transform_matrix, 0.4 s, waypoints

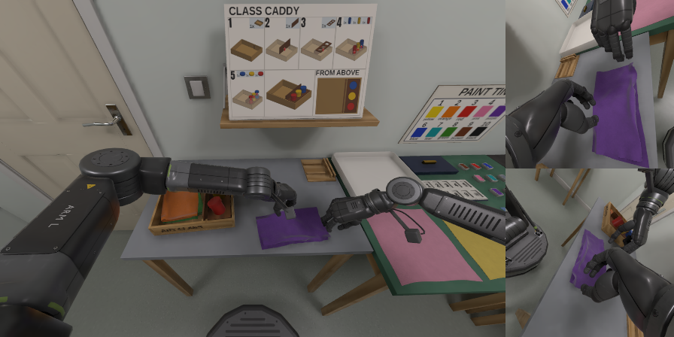R 371 -271 75, 9 3 -100, 3 100 3, 21, tips 15 29 124, 24 65 125, 6 65 125, -10 40 67, -21 39 60. L 429 -106 82, -2 -1 -100, -60 80 1, 20, tips 15 -30 124, 23 -64 126, 6 -64 125, -10 -40 66, -22 -39 60. Base. Head 0 42. Camera 94 -2 611, 72 0 -70, 0 -100 0
right matrix: -0.996 0.033 0.089 0.371 0.036 0.999 0.029 -0.271 -0.088 0.032 -0.996 0.075; gripper: 0.021; thumb: 0.015 0.029 0.124; index: 0.024 0.065 0.125; middle: 0.006 0.065 0.125; ring: -0.010 0.040 0.067; little: -0.021 0.039 0.060
left matrix: -0.797 -0.604 -0.024 0.429 -0.604 0.797 -0.007 -0.106 0.023 0.009 -1.000 0.082; gripper: 0.020; thumb: 0.015 -0.030 0.124; index: 0.023 -0.064 0.126; middle: 0.006 -0.064 0.125; ring: -0.010 -0.040 0.066; little: -0.022 -0.039 0.060
base: 0.000 0.000 0.000
head: -0.001 0.732

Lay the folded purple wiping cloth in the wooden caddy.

right matrix: -0.992 -0.086 0.097 0.374 -0.083 0.996 0.030 -0.260 -0.099 0.021 -0.995 0.069; gripper: 0.022; thumb: 0.014 0.029 0.124; ring: -0.010 0.041 0.066
left matrix: -0.931 -0.364 -0.036 0.456 -0.364 0.931 -0.006 -0.156 0.036 0.007 -0.999 0.079; thumb: 0.015 -0.029 0.124; little: -0.021 -0.039 0.060
